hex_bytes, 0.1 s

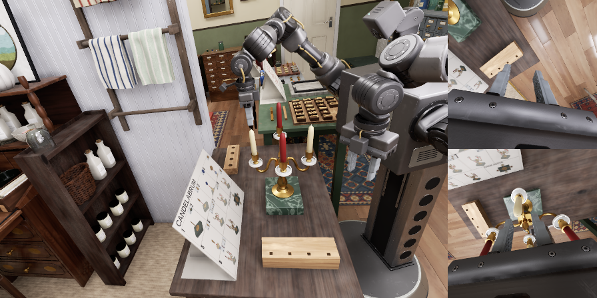R 41 387 834, 4 100 0, 13 0 99, 33. L 294 420 503, 0 100 3, 56 2 -83, 41. Base. Camera 780, -8 51 85, 99 15 0

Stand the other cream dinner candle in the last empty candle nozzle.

7CD94C7DB800800800B36800800800800800800A11800800800
